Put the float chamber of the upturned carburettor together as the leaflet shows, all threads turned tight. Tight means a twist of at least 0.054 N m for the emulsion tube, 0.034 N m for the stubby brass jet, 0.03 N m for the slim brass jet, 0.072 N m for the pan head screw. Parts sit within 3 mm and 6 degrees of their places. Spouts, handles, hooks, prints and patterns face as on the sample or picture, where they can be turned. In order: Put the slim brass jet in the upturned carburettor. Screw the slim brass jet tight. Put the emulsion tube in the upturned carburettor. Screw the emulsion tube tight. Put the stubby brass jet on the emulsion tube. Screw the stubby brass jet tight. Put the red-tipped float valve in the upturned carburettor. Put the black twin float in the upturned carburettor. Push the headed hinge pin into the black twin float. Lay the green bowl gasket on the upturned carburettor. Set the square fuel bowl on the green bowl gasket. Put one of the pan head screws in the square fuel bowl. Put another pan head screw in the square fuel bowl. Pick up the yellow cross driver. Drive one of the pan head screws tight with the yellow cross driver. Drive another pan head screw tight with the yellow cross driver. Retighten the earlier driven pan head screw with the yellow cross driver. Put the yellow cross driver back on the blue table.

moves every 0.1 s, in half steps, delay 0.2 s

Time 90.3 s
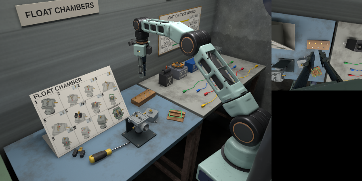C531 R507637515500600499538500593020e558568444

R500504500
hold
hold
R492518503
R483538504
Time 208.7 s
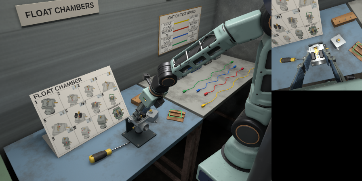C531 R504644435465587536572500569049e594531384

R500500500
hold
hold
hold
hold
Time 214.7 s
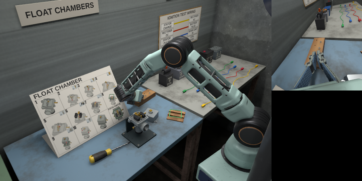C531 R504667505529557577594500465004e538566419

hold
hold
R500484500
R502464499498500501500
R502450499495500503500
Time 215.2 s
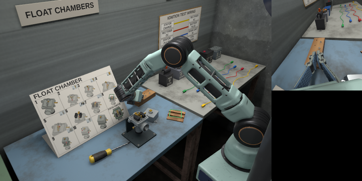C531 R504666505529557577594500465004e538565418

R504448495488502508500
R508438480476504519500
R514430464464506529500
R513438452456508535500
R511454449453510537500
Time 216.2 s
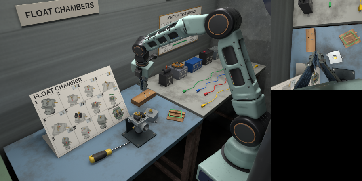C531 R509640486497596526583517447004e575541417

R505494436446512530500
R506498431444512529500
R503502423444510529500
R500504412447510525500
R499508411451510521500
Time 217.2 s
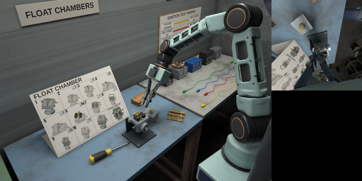C531 R510644452459582461569500427004e590541425

hold
hold
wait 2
R497502499
R493504500
R492504498
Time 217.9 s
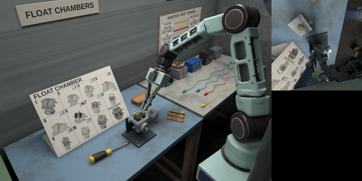C531 R510647452459582461569500427004e589542426

R493502497
R494500495
R493500493
R500500500
hold
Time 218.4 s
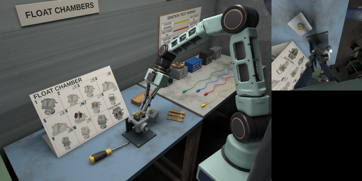C531 R508647452459582461569500427004e589542426

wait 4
R499500498
R498498497
hold
R498498497
hold
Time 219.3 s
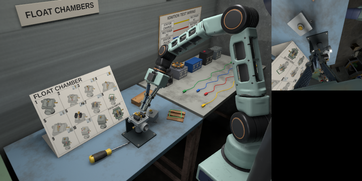C531 R508647452459582461569500427004e589542426

R499502498
R500504500
hold
R502506499
hold
hold
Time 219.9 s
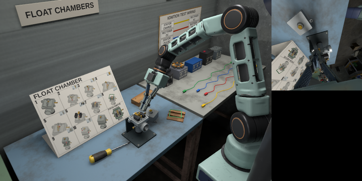C531 R508647451458582460569500427004e589542426

R500502500
R500500500
hold
hold
R499500498
R498500497
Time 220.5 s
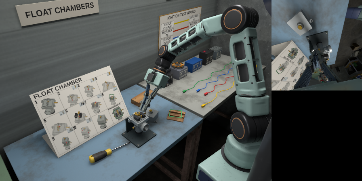C531 R508647451459582461569500427004e589542426

R495500493
R495502493
R494502495
R494502495
R494500495
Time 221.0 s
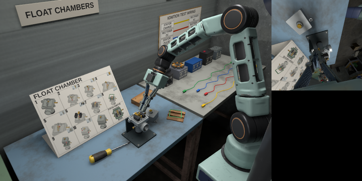C531 R507647450458582461569500427004e588542426

R498500497
hold
hold
hold
R500500500500500500510
R500500500500500500506
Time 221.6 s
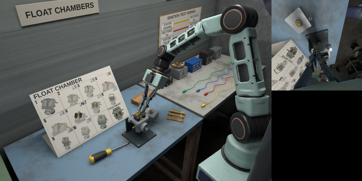C531 R506647450459582461569500427004e588542426

hold
hold
R501500502
R505498504
R508496509502500499500
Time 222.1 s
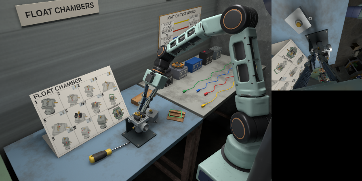C531 R506647450459582461569500427012e588542426

R507496510509500489500
R502496506520500479488
R497498502527498472500
R494500502528500471500
R491500501527500472500
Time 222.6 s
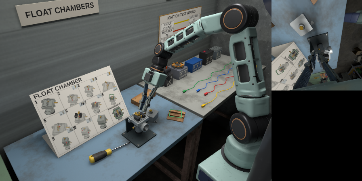C531 R507647451471591471569500428003e585540420

R492500498526500475500
R493498497518500483500
R495498496
R496500498
R494500495
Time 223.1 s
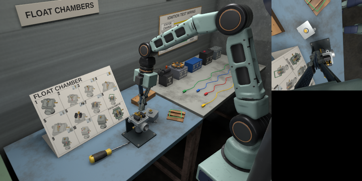C531 R505646451488599488569500427000e579539414

R492498491
R492498491
R493500493
R493500493
R494498495
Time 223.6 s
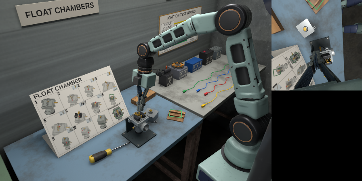C531 R503646449488599488569500428000e578539414

R497498495
R498500497
hold
hold
hold
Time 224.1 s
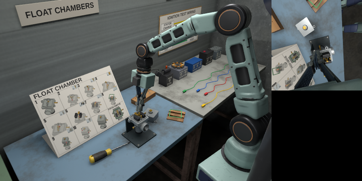C531 R503646448488599488569500427000e578539414

R509484506501496502540
R522472519502486503540
R548480535508460509540
R569494547515434514540
R575504545519420516540
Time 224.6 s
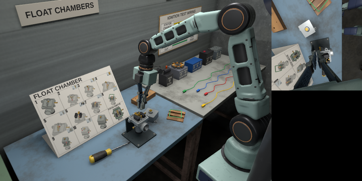C531 R508642452486599490579504439018e582537412

R571510543523412516540
R563516539525410515537
R561518536526410513500
R559518532530410511500
R558520531531410510500
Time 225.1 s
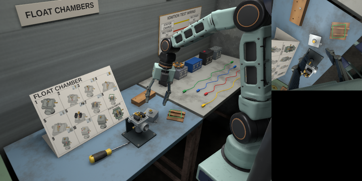C531 R527645464477597496596523517083e592534407

R556524529530412508500
R558530528532414507500e529500507
R561540528533418506500
R563548527532422505500
R549554522526440502500
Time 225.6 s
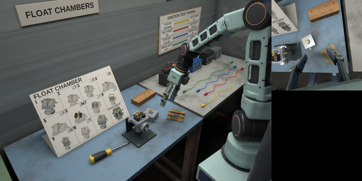C531 R543653472469595504549513586083e599534408

R535556515517462500500
R516548506509480499500
R506534501
R500518500
hold
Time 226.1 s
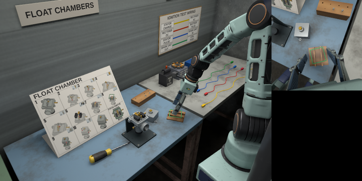C531 R551666475467594506518500598083e605537418

hold
hold
R502510499
R503518498
R502518499
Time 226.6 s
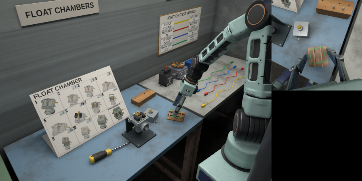C531 R552668475467594506519500598083e605538419

R500514500
R500508500
hold
hold
R500500500500500500489
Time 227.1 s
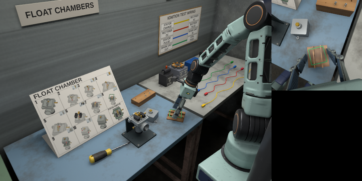C531 R552671475467594506519500598083e606539422

hold
hold
hold
R500500500500500500494
hold
hold
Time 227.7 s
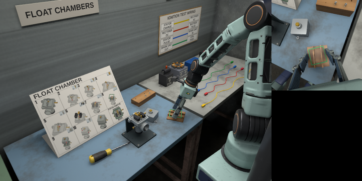C531 R552671475467594506519500598070e606539422

hold
R498478501
R493452497500504500500
R480428485500512500500
R460416470500518500500
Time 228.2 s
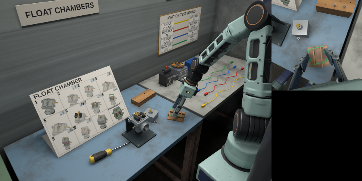C531 R551666475467594507520500598067e605537417

R441414456499524498500
R427420446499530498500
R418430440499534498500
R411438435499536498500
R407446433500536500500
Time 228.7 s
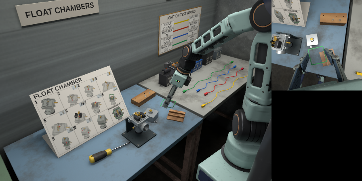C531 R535644463471595515543499590067e595531390

R407454433499536503500
R409466434501532504500
R414480438499526503500
R427498446499518503500
R442514458499512503500
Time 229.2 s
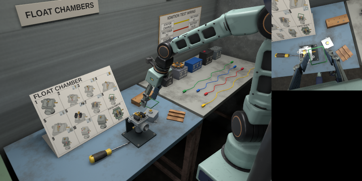C531 R510633444476594524568499573067e593531383

R465526473e497506570
R482528488498502501500e500506556
R494518499
hold
hold
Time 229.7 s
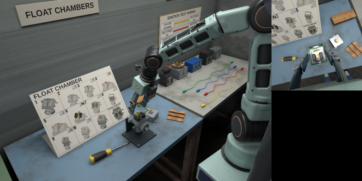C531 R501638438477594525572499569067e592532397

hold
hold
R501512502497500499500
R499522503496502498500
R498526504497500495500
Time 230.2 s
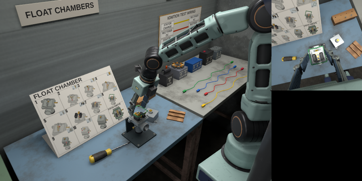C531 R501639438477594524572500569067e592532398

R498524501497500495500
R498520501495500496500
R498514501495500496500
R500508500
hold
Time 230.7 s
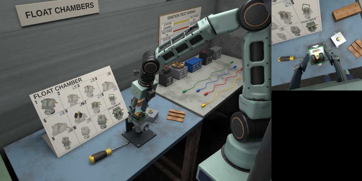C531 R501645439481596520573500569067e589535408

hold
hold
R497502499
R497504499
R499506498
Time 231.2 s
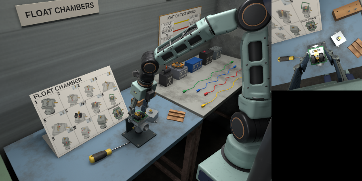C531 R501645438481596520573500569067e589535409

R500506500
R501504502499500498500
R501502502495500496500
R498500501494500495500
R497500499495500496500
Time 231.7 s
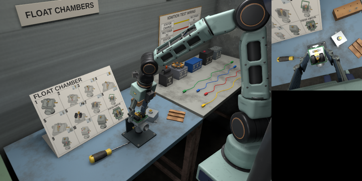C531 R501646438483597518573500569067e588536411

R499500498497500495500
R503500498498500497500
R502500499
R503500498
R502500496
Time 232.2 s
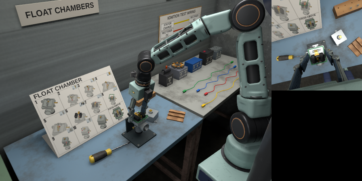C531 R501646438486598515573500569067e587537414

R504500495501500502500
hold
R502500496500500500507
hold
hold
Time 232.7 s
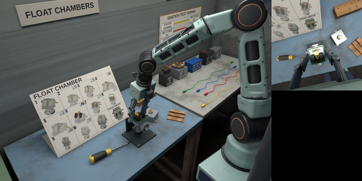C531 R501646438485597516572500569067e587536412

hold
hold
hold
R500480500
R501462502500498500514e516492484
R508454512497488499500e523494491
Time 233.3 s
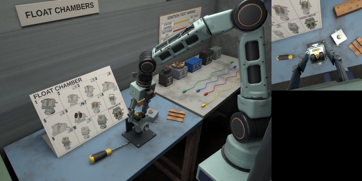C531 R501645438485598516572500569074e588536411

R515456529496472498500e529500507
R525470551492446498500e542512547
R533486565487424499500e554534592
R534498571487414502500e557554618
R531506563487414506500e555570622
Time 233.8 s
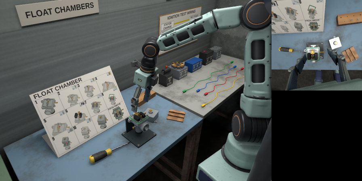C531 R506635447482598504542504591088e598538420

R529514556488416511500
R526522555490416514500
R522528550492418520500
R519534545491420523500
R517546539494424526500
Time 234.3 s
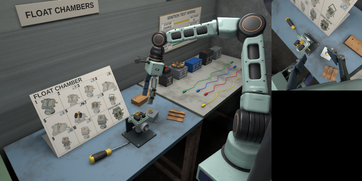C531 R514640463478595477463513592088e611560450

R514558534493428529500e515610567
R510564525495438528500e510604556
R504564517496454522500e504584538
R502552506499474513500e502552520
R501538502
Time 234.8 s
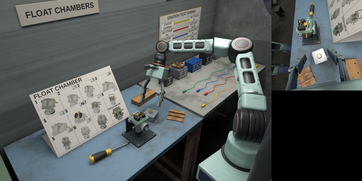C531 R517655472475587457415502552088e615588466

R500518500
R500506500
hold
hold
R503518501
R503538501
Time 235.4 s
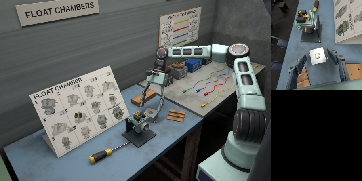C531 R518660472476587456413500549088e615591467

R503544501
R503538501
R501530502
R500520500
R500510500
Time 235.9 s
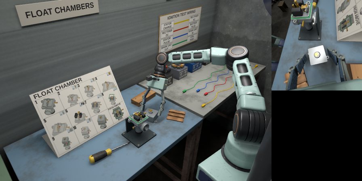C531 R518669472476587456413500549088e615595469

R500504500
hold
R500500500500500500471
hold
hold
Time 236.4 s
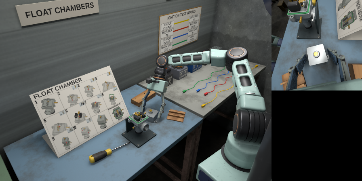C531 R518671472476587456413500549087e615596469

hold
hold
hold
hold
R500500500500500500490
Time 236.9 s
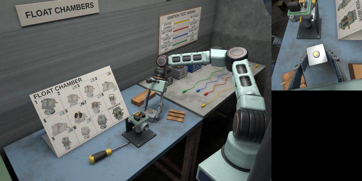C531 R518671472476587456413500549065e615596469

hold
hold
hold
hold
R500480500502504499500
R500454500502510496500e506474491
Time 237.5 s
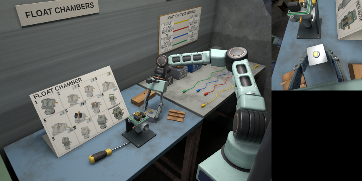C531 R518671472476587457413500549065e615596469

R501426497506524491500
R501408497507542485500
R500400493509556484500
R498400489510564483500
R495406486510568486500
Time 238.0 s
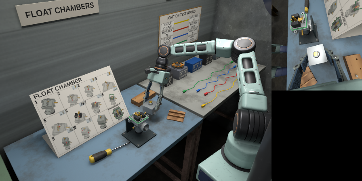C531 R518651471473591470432504573065e618577460

R492410481510570490500e501394407
R491416477509572496500e499400396
R487422470509572499500e490406383
R482430459508572504500e481412370
R474442445507572507500e473422358
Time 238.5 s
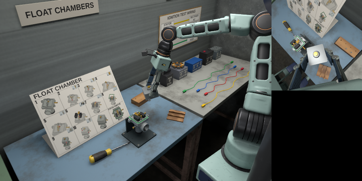C531 R516627466469595499493499600065e618547432

R468466432508572512500e466436356
R463496421507570514500e465458376
R462528420505564518500
R465548427504554519500
R471552440501540516500
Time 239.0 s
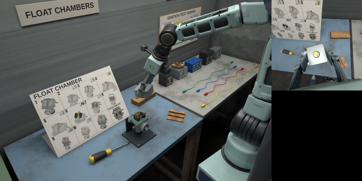C531 R507622447467590528556495583065e608532398

R479548456501524512500e470496484
R490538475500512507500e479498498
R496528488e486500500
R499514496
hold
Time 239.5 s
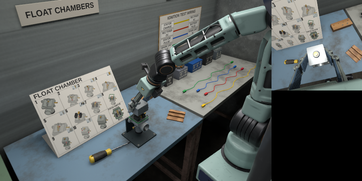C531 R502635437466587537573500569065e600531392

hold
hold
hold
R497512499
R497522499
R498524501
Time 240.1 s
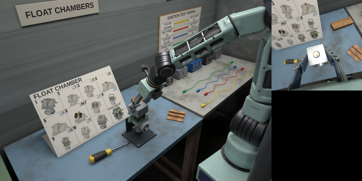C531 R502636437466587536573500569065e599531392

R501520502
R500516500
R500512500
R500510500
R502510499
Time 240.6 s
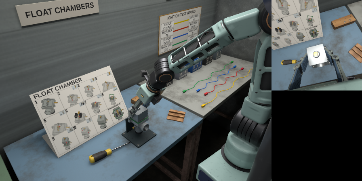C531 R502641437466587536573500569065e594531388

R502508499
R500508500
R501506502
hold
R502506499
